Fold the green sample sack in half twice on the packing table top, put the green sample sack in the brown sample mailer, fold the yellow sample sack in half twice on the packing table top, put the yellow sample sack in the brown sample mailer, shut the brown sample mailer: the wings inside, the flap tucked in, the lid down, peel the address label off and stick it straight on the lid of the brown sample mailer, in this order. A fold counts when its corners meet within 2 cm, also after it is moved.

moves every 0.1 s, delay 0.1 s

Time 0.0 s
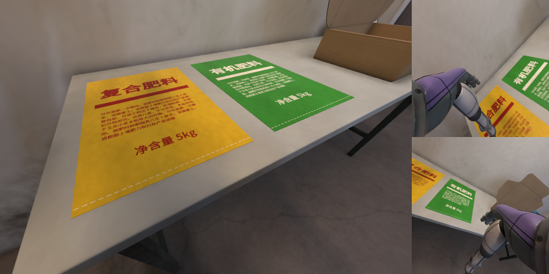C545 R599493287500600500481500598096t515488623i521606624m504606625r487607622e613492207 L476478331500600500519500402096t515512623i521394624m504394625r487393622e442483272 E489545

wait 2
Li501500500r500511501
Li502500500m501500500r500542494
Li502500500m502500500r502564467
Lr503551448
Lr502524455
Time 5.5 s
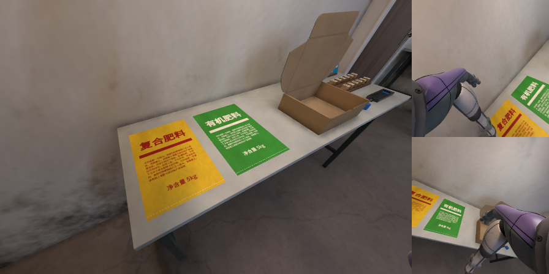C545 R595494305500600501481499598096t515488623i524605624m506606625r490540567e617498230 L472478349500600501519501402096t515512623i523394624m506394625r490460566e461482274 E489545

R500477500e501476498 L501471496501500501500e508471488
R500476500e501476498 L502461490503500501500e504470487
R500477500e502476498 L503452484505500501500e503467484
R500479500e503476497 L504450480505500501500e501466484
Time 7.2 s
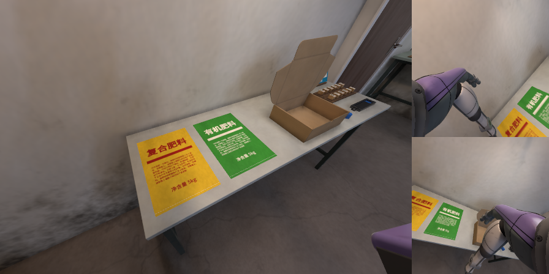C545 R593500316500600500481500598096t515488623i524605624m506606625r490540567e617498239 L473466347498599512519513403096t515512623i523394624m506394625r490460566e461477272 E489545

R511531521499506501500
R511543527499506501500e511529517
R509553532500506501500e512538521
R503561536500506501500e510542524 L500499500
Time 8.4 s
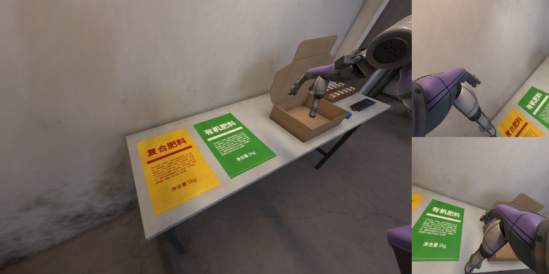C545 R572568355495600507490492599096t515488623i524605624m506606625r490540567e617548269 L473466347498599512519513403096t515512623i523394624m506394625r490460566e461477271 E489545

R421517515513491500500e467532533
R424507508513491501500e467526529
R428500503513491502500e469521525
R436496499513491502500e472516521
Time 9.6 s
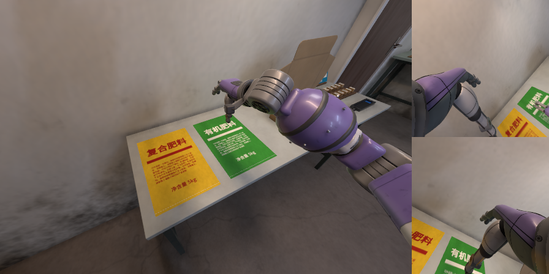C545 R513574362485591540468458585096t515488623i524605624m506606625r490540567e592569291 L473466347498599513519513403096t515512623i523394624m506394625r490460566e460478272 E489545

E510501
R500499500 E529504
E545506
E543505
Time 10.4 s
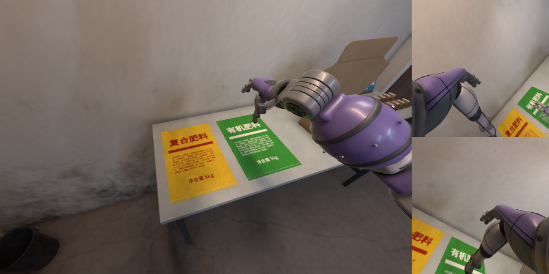C546 R537573357493591542484458589096t515488623i524605624m506606625r490540567e601568274 L494466350500599513500513401096t515512623i523394624m506394625r490460566e468477278 E500546

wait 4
B501497501
B502494503
B502490504
B503487505
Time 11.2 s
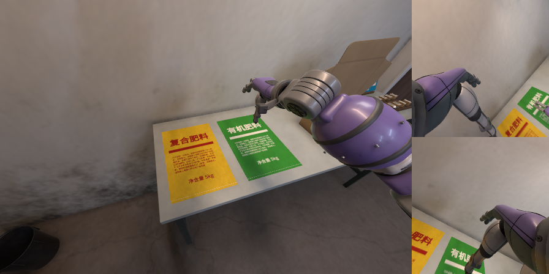C546 R538573357493591542484458589096t515488623i524605624m506606625r490540567e602568274 L495466350500599513500513401096t515512623i523394624m506394625r490460566e469477279 E500546

B504484506
B505481508
B506478509
B507475510
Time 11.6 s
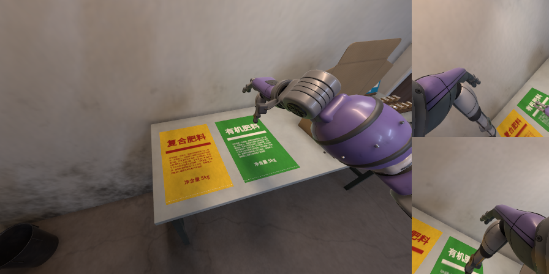C546 R538573357493591542484458589096t515488623i524605624m506606625r490540567e602568274 L495466350500599513500513401096t515512623i523394624m506394625r490460566e469477279 E500546

B507473511
B507471512
B508468513
B509467514
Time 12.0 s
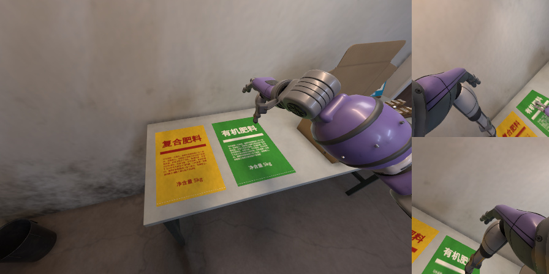C546 R537573357493591542484458589096t515488623i524605624m506606625r490540567e602568273 L495466350500599513500513401096t515512623i523394624m506394625r490460566e469477278 E500546

B510465515
B510463515
B510461516
B510461516
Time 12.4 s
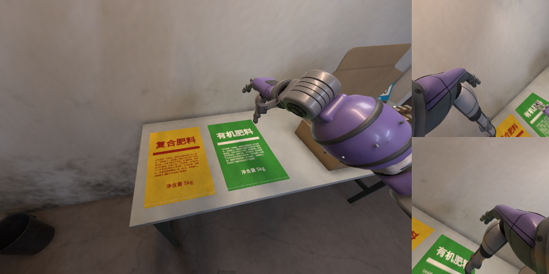C546 R538573357493591542484458589096t515488623i524605624m506606625r490540567e602568273 L495466350500599513500513401096t515512623i523394624m506394625r490460566e469477278 E500546

B511461517
B511460517
B511460516
B511459516
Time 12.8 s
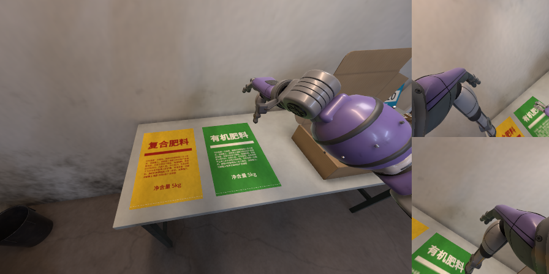C546 R537573357493591542484458589096t515488623i524605624m506606625r490540567e601568274 L495466350500599513500513401096t515512623i523394624m506394625r490460566e468477278 E500546

B511460517
B510461517
B510462516
B510463515
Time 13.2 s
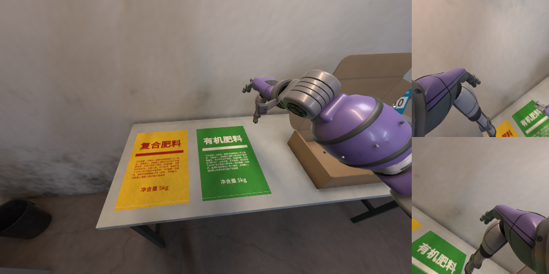C546 R537573357493591542484458589096t515488623i524605624m506606625r490540567e601568274 L495466350500599513500513401096t515512623i523394624m506394625r490460566e468477278 E500546

B509464514
B509466514
B508468513
R499500500 B508470513
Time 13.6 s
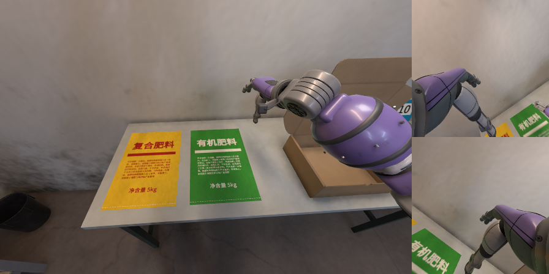C546 R537573357493591542484458589096t515488623i524605624m506606625r490540567e601568273 L495466350500599513500513401096t515512623i523394624m506394625r490460566e468477278 E500546

B507472512
B507475510
B506477509
B505481508
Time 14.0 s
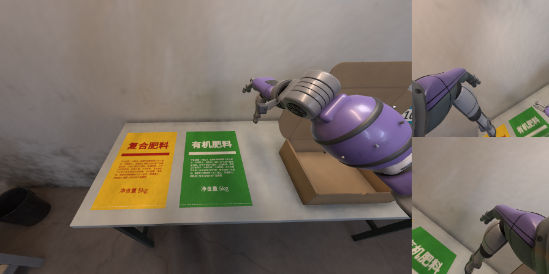C546 R537573357493591542484458589096t515488623i524605624m506606625r490540567e601568273 L495466350500599513500513401096t515512623i523394624m506394625r490460566e468477278 E500546

B504483507
B504486506
B503490504
B502493503
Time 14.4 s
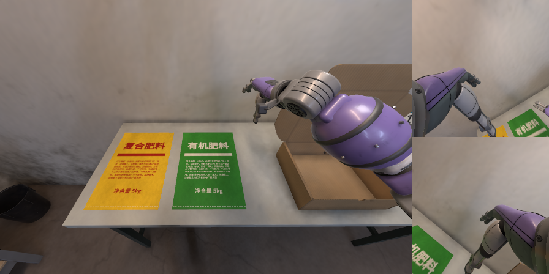C546 R537573357493591542484458589096t515488623i524605624m506606625r490540567e601568274 L495466350500599513500513401096t515512623i523394624m506394625r490460566e468477279 E500546

hold
hold
hold
L499501501
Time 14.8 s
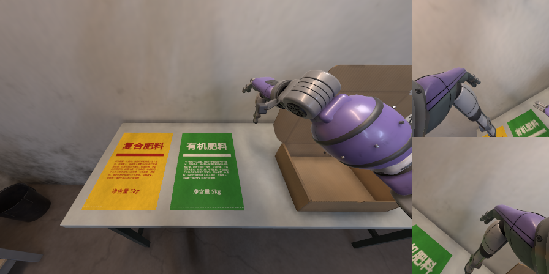C546 R537573357493591542484458589096t515488623i524605624m506606625r490540567e601568273 L495466350500599513500513401096t515512623i523394624m506394625r490460566e468477278 E500546

L500503504
L500509509499501500500
L500515514499502500500
L499521520498502499500
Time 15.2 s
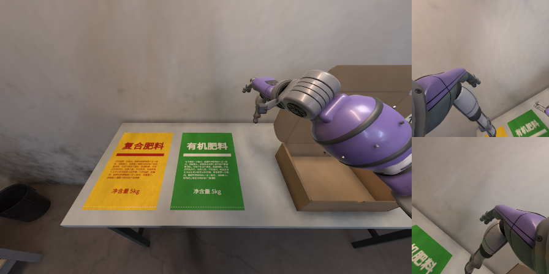C546 R537573357493591542484458589096t515488623i524605624m506606625r490540567e601568273 L494467352500599512500512401096t515512623i523394624m506394625r490460566e468478280 E500546

L498528525498502499500
L498535528498503499500
L496543532498504499500
L495549535497504498500
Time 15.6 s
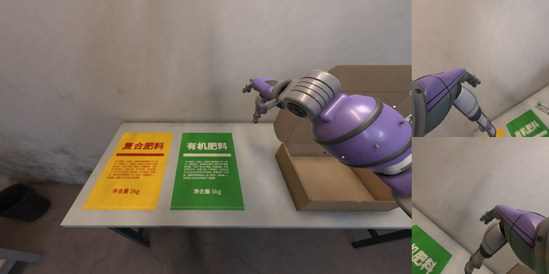C546 R537573357493591542484458589096t515488623i524605624m506606625r490540567e601568274 L494479362501600510496510401096t515512623i523394624m506394625r490460566e465486288 E500546

L495554534497503498500
Re500500500 L494562534497503497500e487548526
L492568532498503497500
L490573529498503497500
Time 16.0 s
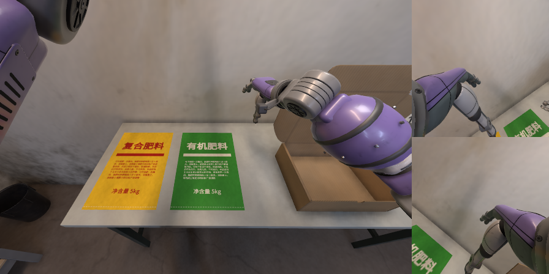C546 R537573357493591542484458589096t515488623i524605624m506606625r490540567e601568274 L492502376505600505491506401096t515512623i523394624m506394625r490460566e459502299 E500546

L489577525498503497500
L488578519497502497500e484560509
L487579513498501497500e484563504
L485580508499501497500e483564499
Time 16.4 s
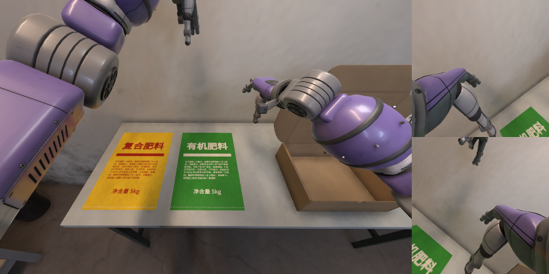C546 R537573357493591542484458589096t515488623i524605624m506606625r490540567e602568273 L487534386509600501488503401096t515512623i523394624m506394625r490460566e452527305 E500546

L483578503e482563493
L482575498501500500500e482561488
L484566493503501502500e483556483
L484559489504501503500e484552479
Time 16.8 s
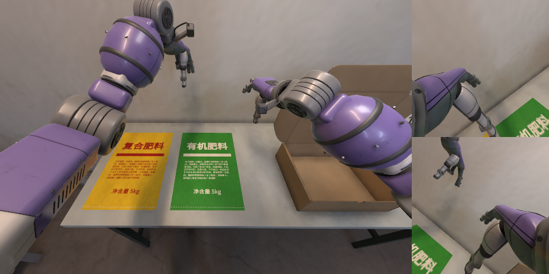C546 R537573357493591542484458589096t515488623i524605624m506606625r490540567e602568273 L481567388512599501487503401096t515512623i523394624m506394625r490460566e444554303 E500546

L485553486504501503500e486546477
L486547485504501503500e487541476
L487541484504501503500e488536475
L489535483504501503500e489530476
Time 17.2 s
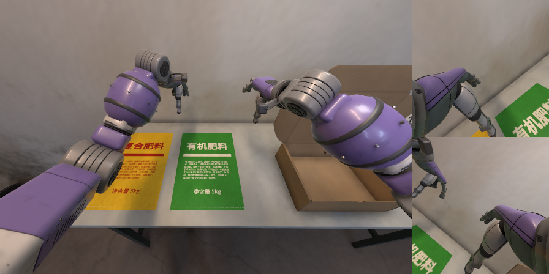C546 R537573357493591542484458589096t515488623i524605624m506606625r490540567e602568273 L474590383507599508485509402096t515512623i523394624m506394625r490460566e438574293 E500546

L491527484503501503500e490524479
L492523486502501502500e492519482
L495518489502501501500e494515485
L496511492e496509489
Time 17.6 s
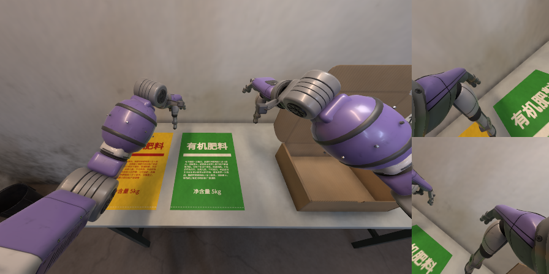C546 R537573357493591542484458589096t515488623i524605624m506606625r490540567e602568273 L470602376504599512483513402096t515512623i523394624m506394625r490460566e434585284 E500546

L497507495500500501500
hold
hold
hold
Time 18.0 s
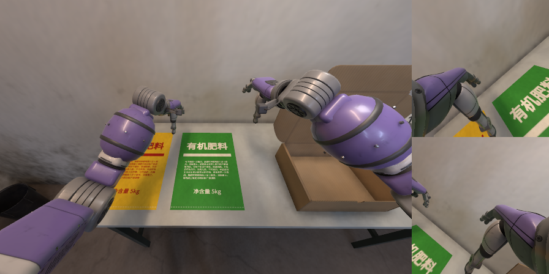C546 R537573357493591542484458589096t515488623i524605624m506606625r490540567e602568273 L468606374503599514483514402096t515512623i523394624m506394625r490460566e432588281 E500546

hold
R498508504498500500500t500505501i500491501m500494500 L502504502t500495501i501509501m500506500
R495518510496500499500t500511501i500486501m500489500 L504508505499500500500t500489501i501514501m500511500
R491531518494500499500t500511501i500486500m500488500 L507515508498500501500t500489501i500514500m500512500
R488540523492500499500t500512500i500489500m500488500 L508519511497500501500t500488500i500511500m500512500
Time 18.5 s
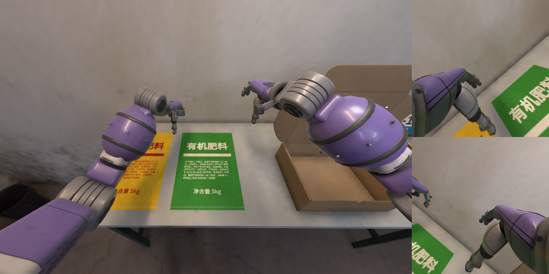C546 R537577359493592539484460590091t515493624i524597626m506601625r490540567e600570275 L469607375503599513483513402091t515507624i524403626m506399625r490460566e433588282 E500546

R486546525491500498500t500512500i500488500m500488500 L509522512497500501500t500488500i500512500m500512500
R487545526491500498500t500513500i500494500m500488500 L509520512498500500500t500487500i500506500m500512500e509493509
R487547527490500498500t500506500i500495500m500490500 L510522512497500500500t500494500i500505500m500510500e507490511
R486546527491500499500t500504500i500497500m500495500 L509521513497500501500t500496500i500504500m500505500e510489512
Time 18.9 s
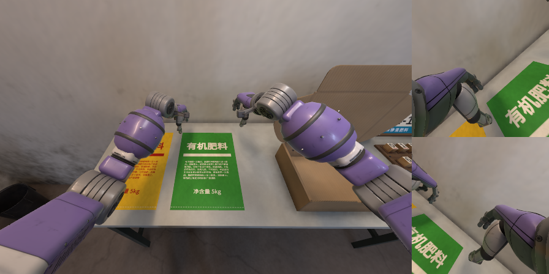C546 R531595369495596527483473595061t515508624i524582625m506585625r490540567e589574281 L473616379502600509482509402061t515492624i524418625m506415625r490460566e438586285 E500546

R486546526491500499500t500503500m500497500 L509522512497500501500t500497500m500503500
R487546526491500498500t500499500i500499500m500499500 L509522512497500500500t500501500i500501500m501500500
R486547527491500498500t500507500i500496500m500495499r500500499 L509522512497500500500t500493500i500503500m500505499r500500499
R486547527491501498500t500502500i500499500m500499500 L509522512498500501500t500498500i500501500m500501500r500499500
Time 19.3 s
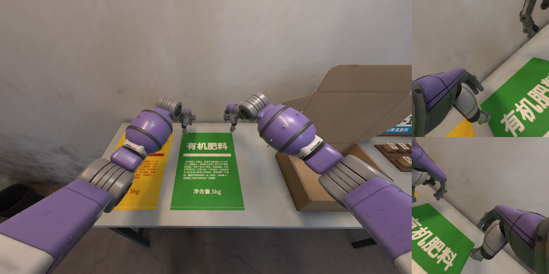C546 R526615379498599513482487598052t515512624i524580625m506580625r490540567e575576288 L477625384501600504482504402052t515488624i524421625m506420625r490460566e444581290 E500546

R489542522492501499500t500506500i500497500m500497500 L508521510498500501500t500494500i500503500m500503500
R491537518494500499500t500499500i500501500m500502500 L507520508t500501500i500499500m500498500r500500501
R495529511 L504519505499500500500
R498523505 L502519502
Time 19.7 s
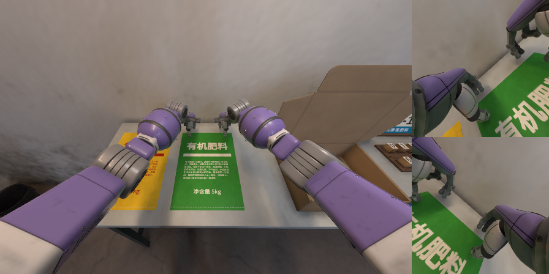C546 R521633388500600500483500598046t515517624i524577625m506577625r490540566e554572296 L480634389500600500482500402046t515483624i524423625m506423625r490459566e453574295 E500546

R500517501 L501516500
R500510501500500500500 L500511500
R500505501 L499505500
hold
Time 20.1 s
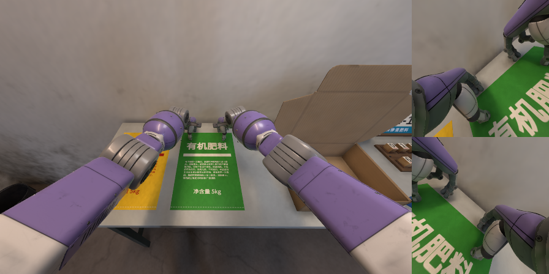C546 R520641389500600500482500598049t515515624i524578625m506579625r490540566e546570297 L481641389500600500482500402049t515485624i524422625m506421625r490460566e459569297 E500546

Rt500501500
L500502500
Lt499500500
hold
Rt500503500i500498500m500498500 Lt499498500i500502500m500502500
R500502499t500505500i500495500m500496500 L499502499t500495500i500505500m500504500
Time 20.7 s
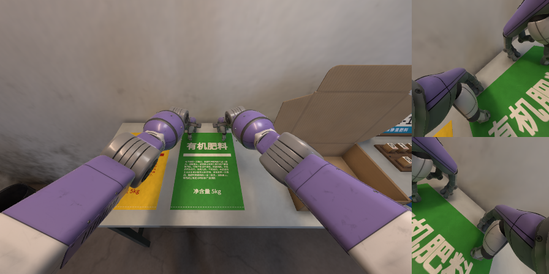C546 R520641389500600499482501598050t515514624i524578625m506579625r490540566e545569298 L481641389500600500482500402049t515485624i524421625m506421625r490460566e459569297 E500546

R501502497m500496500 L499502498m500504500
R501503496t500505500i500495500m500496500 L499503497t500495500i500505500m500504500
R501503497t501505500i500495500m500496500 L499503497t500496500i500505500m500504500e490509496
R501503497501500500500t500504500i500495500m500496500 L499503497t500496500i500505500m500504500e488509495
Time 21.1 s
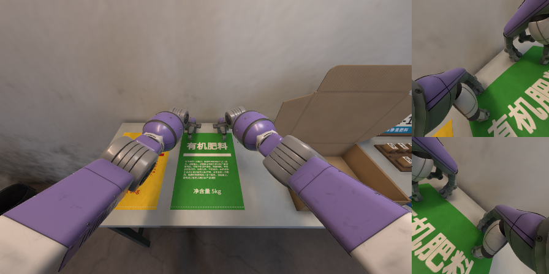C546 R520641388500600500482500598041t515518624i524574625m506575625r490540566e547571297 L481641389500600500482500402041t515482624i524426625m506425625r490460566e458571296 E500546

R502503497t501504500i500495500m500496500 L499503496501500500500t500496500i500505500m500504500e489511494
R502503496t501504500i500495500m500496500 L499503496t500496500i500505500m500504500e491511493
R501503496501501500500t500504500i500495500m500496500 L498503496t500496500i500505500m500504500e493510493
R501503496t500504500i500494500m500496500 L498503496t500496500i500505500m500504500e493509494
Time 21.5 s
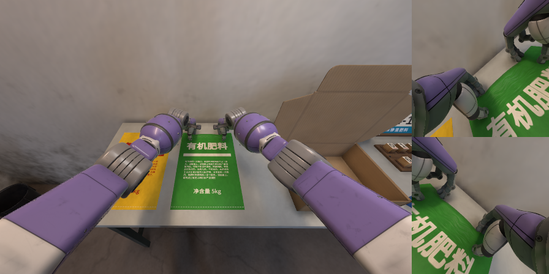C546 R520641387500600500482500598032t515522624i524568626m506570625r490540566e550573296 L481641388500600501482501402031t515478624i524432625m506430625r490460566e454575294 E500546

R502503496t500504500i500494500m500496500 L498503496501499500500t500496500i500506500m500504500e494507495
R502504496500500500500t501504500i500494499m500496500 L499503496t500496500i500506500m500504500e495506495
R502504497t501504500i500493499m500496500 L498503496500500500500t500496500i500506499m500504500e495506496
R502504496500500500500t500505500i500494500m500496501 L498504496t500496500i499507499m500504500
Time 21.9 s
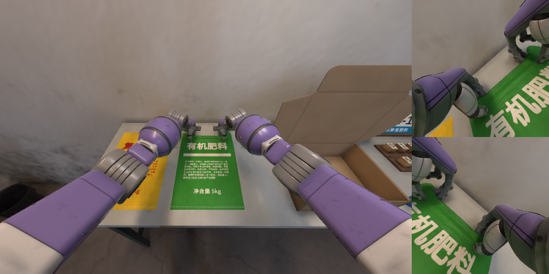C546 R520641386500600502483498598023t515526624i524562626m506565625r490540566e553575294 L480641386500600502483502402022t515473624i524437626m506435625r490460566e451578293 E500546

R502504496i500496500m500496500 L498504497500500500500t500495500i499506500m500504500
R502504497t500504500i500495500m500496500 L499503497m500504500
R502504497501500500500t500504500i500494500m500495500 L499503497t500496500i500505500m500504500
R502503497t500504500m500495500 L498504497501500500500t500496500i500506500m500504500
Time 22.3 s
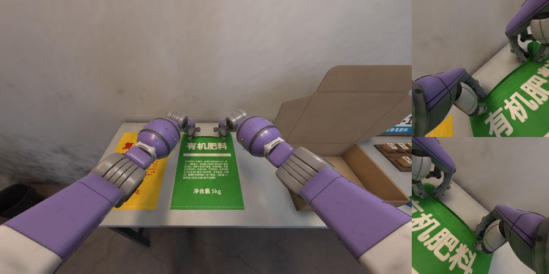C546 R521641385499600502483498598012t515531624i524556625m506560625r490540566e555577294 L480641385501600502483502402011t515468624i523444626m506440625r490460566e450580291 E500546

R502504497501500500500t500504500i499494499m500495500 L498503497t500496500i500506499m500504500
R501504498t500504500i499493498m500495500 Lt500495500i500507498m500504500
R501503498t500505500m500495500 L499503498500500500500t500495500i500505499m500504500
R501499496t500506500i499498500m500495500e509500499 L499499495i499502499m500505500
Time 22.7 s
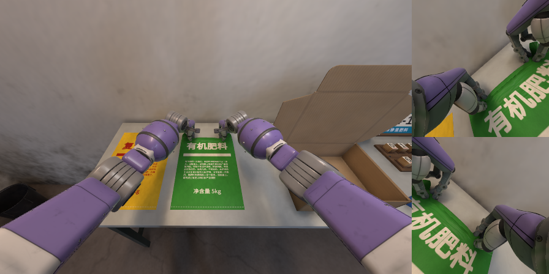C546 R521641384499600504482496598004t515534625i525552626m506555626r490540566e557578292 L480641384501600504483504402004t515466625i525448626m506444625r490460566e448581290 E500546

R502492492499500500500t500501500m500493499 L499493491499500501500t500499499m500506499
R502481485498500500500t500503499i499498499m500495498 L499481485498500501500m500506499
R501471478497500499500t500511497i498494498m500495497 L500470479497500500500m500505500
R500467472t501519494i498492497m499494496r500500497 L500466472t500491498i499503499m500502499r500500499
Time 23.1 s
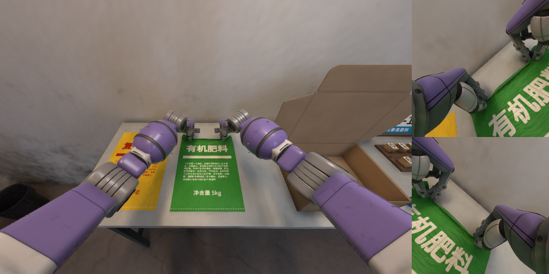C546 R521637380499600502482498598000t515535625i524549625m506549626r490540566e563578290 L480637380500600503482503402000t516464624i524449625m506450625r490460566e444584287 E500546

R500467469t502525490i497489495m499491494 L500468468498500500500t501482494i498507497m499504496r500500497
R501471467r500500497 L500471467t502476491i497510496m499507494
R501473468499500500500r500500497 L500474467r500500497
R501481473t502523491i494491496m499490495 L499481472m500507496r500500497
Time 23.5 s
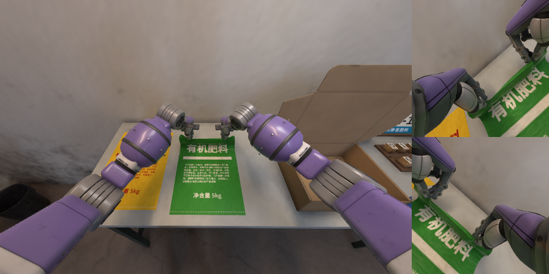C546 R521623368500600501483499598000t515539624i526547625m506550625r490540563e575579286 L480623368500600501483501402000t516461624i524449625m506452624r490460564e436588281 E500546

R501488482i494491496r500500497 L499488481
R501495490r500501497 L499495491r500500497
Ri496488495 L499499497r500500497
Rr500501498
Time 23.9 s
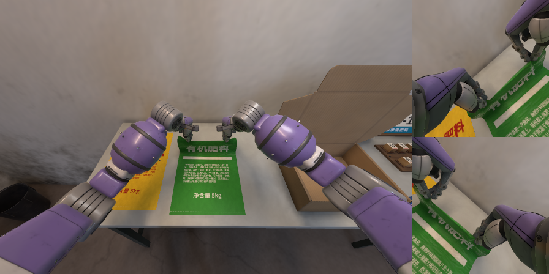C546 R521617359500600501483499598000t515539624i524549625m508550625r490540559e580580283 L480617359500600501483501402000t517461624i524449626m507452624r490460561e432590278 E500546

Rr500501498 L499500500r500499497
hold
R501500499r500501499 L499500499
R501498492r500501499 L499498492r500499499
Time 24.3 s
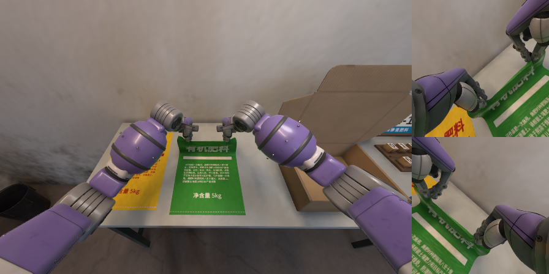C546 R521617359500600500483500598000t515539625i522549625m508549625r490542557e580580283 L480617359500600500482500402000t517461624i524449626m507452624r490459557e432590278 E500546

R501496481e511500493 L499497481
R501496466e517502486 L500496466r500499499
R501498453e521505480 L500498453r500499499
R501505446 L500505446
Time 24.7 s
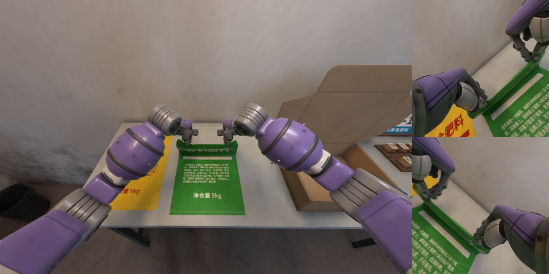C546 R521616351500600500483500598000t515539625i522549625m508549625r490543556e584580280 L480616352501600500483500402000t517461624i524449626m507452624r490458556e429593274 E500546

R501513446 L499513445e481514466
R501521449 L499521449
R501528452 L500528452
R501535455499500500500 L500535455
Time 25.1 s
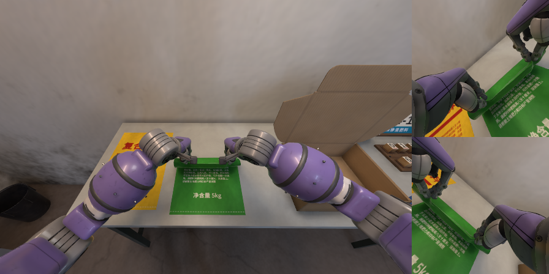C546 R522620330500600501483499598000t515539625i522549625m508549625r490543556e591585269 L480620330501600501483501402000t517461624i524449626m507452624r490457555e422599260 E500546

R501538461 L500538460
R501533470 L499533470
R500524481 L499525480
R500514490e502501493 L500514490
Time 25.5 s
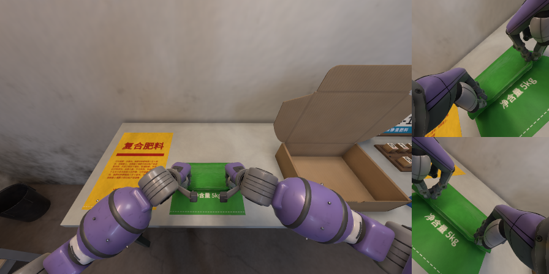C546 R522634314500600500483500599000t515539625i522549625m508549625r490543556e595590257 L480634314500600500482500402000t517461624i524449626m507452624r490457555e418603244 E500546

R501506497
hold
L499501500
L499501499
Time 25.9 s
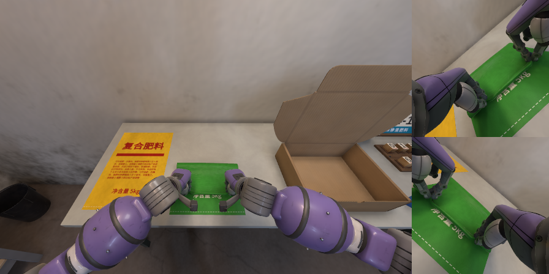C546 R522638311500600500483500598000t515539625i522549625m508549625r490543556e595590255 L481638311500600500483500402000t517461624i524449626m507452624r490457555e417603241 E500546

R501500498 L499501497
R501500496 L500500495
R501501493 L500500490
R501501490 L499501485
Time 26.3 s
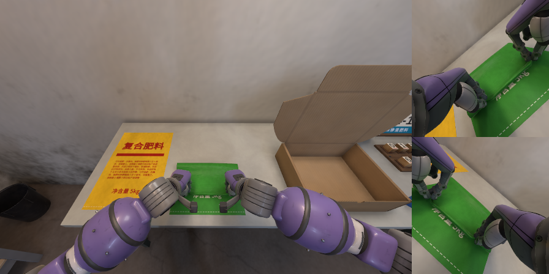C546 R522638310500600500483500599000t515539625i522549625m508549625r490543556e596590254 L481638310501600500483500402000t517461624i524449626m507452624r490457555e417603240 E500546

R501500488 L499501483
R501500488 L500500484e494499492
R501501490 L500500488
R501500494 L500500492
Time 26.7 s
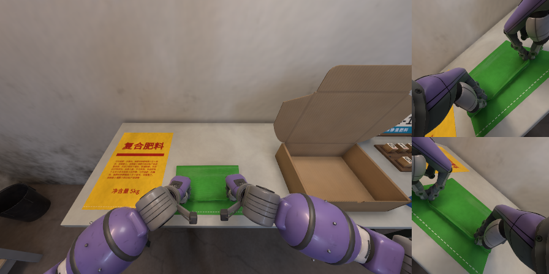C546 R522638305500600500483500598000t515539625i522549625m508549625r490543556e597590252 L481638304501600500483500402000t517461624i524449626m507452624r490457555e415603236 E500546

R500500497 L500500495
hold
L499500500
hold
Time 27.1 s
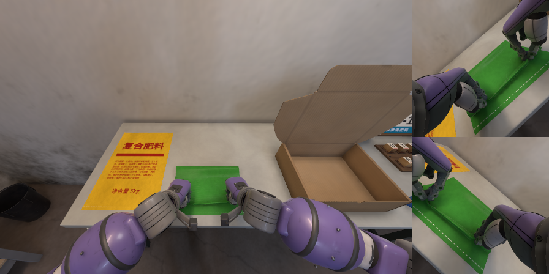C546 R522638303500600500483500599000t515539625i522549625m508549625r490543556e597591251 L481638301500600500483500402000t517461624i524449626m507452624r490457555e415603235 E500546

hold
R501500500t502513494i500497498m498498497r500500502 L499500499t500488495i498504498m499499499r500501502
R501500499t500494499i502514502m499514500r500498506 Lt499507500i500489501m500484502r500502506
R500500498t500478500i502527501m500526501r500497507 L500500498t498523501i500477500m500472502r500502506
R500500498t499474501i500527500m499524501r500499505 L500500498t498527501i500478500m500476501r500501506
R500500498t500480500m499518500r500499505 L500500498t499520500i499486499m500484500r500501506
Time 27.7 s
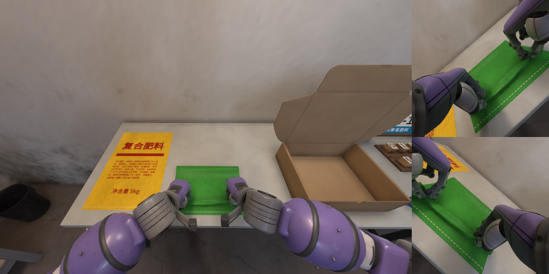C546 R522638303500600500483500599012t515534624i524559628m507561625r490541561e597591250 L481638301500600500483500402013t516466624i524439626m507437625r490459560e414603234 E500546

R500500498t500492500i500509498r500500504 L500500498t500508500i500492499
R500500498 Lm500497500
R500500497m500501500 L500500498
R500501496 L500501496
